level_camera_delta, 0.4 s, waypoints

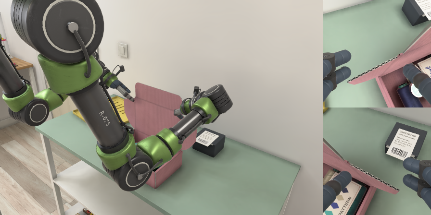R 127 489 887, 7 71 70, 99 3 -13, 64, tips 0 -41 145, 12 40 147, -12 40 147. L -145 490 1094, 62 74 25, 40 -2 -92, 64, tips 0 41 145, 12 -40 147, -12 -40 147. Base. Camera 1553, 1 45 89, 100 -2 0

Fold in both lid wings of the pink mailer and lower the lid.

R498505507499499501501t500500500i500501500m500501500 L498503512501504496500t500500500i500500500m500500500 B500500500
